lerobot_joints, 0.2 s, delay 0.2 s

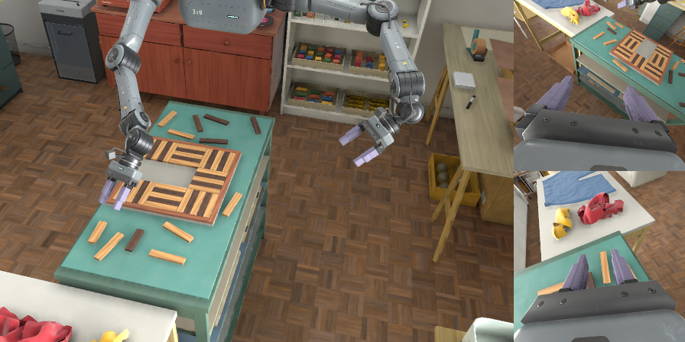R joints 50 10 -63 51 5 -50 -112, 773 -143 175, 78 -20 -59, -25 -97 0, 44. L joints 94 80 -115 66 -43 60 -145, 499 548 315, 41 -71 -57, -87 -50 0, 94. Torso joints 573. Base. Camera 1668 485 1234, -73 -14 -67, -22 97 4
{"right_j1.pos": 50.0, "right_j2.pos": 10.4, "right_j3.pos": -62.7, "right_j4.pos": 50.7, "right_j5.pos": 5.1, "right_j6.pos": -50.4, "right_j7.pos": -112.1, "right_grip.pos": 46, "left_j1.pos": 93.8, "left_j2.pos": 79.8, "left_j3.pos": -114.6, "left_j4.pos": 65.8, "left_j5.pos": -42.7, "left_j6.pos": 59.6, "left_j7.pos": -144.8, "left_grip.pos": 100, "t1.pos": 572.6, "forward.pos": 0.0, "left.pos": 0.0, "turn_left.pos": 0.0}

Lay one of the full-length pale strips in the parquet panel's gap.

{"right_j1.pos": 50.0, "right_j2.pos": 10.8, "right_j3.pos": -62.5, "right_j4.pos": 51.9, "right_j5.pos": 4.7, "right_j6.pos": -51.2, "right_j7.pos": -112.1, "right_grip.pos": 46, "left_j1.pos": 94.8, "left_j2.pos": 79.9, "left_j3.pos": -114.8, "left_j4.pos": 66.0, "left_j5.pos": -43.7, "left_j6.pos": 59.5, "left_j7.pos": -145.0, "left_grip.pos": 100, "t1.pos": 529.2, "forward.pos": 0.0, "left.pos": 0.0, "turn_left.pos": 0.0}
